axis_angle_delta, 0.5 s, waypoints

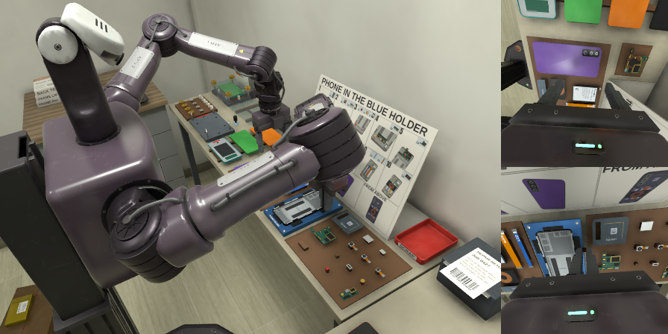R 522 -62 51, 0 -1 -100, 0 -100 1, 7. L 527 223 96, 0 0 -100, 100 0 0, 81. Base. Camera 75 -651 723, 31 75 -58, 88 -45 -11

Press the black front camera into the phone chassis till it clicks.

right position: 2.8 5.2 -0.7; rotation: 0.46 -0.87 0.18 0.4; gripper: 0.0
left position: 0.0 0.1 0.0
base: 0.0 0.0 0.0
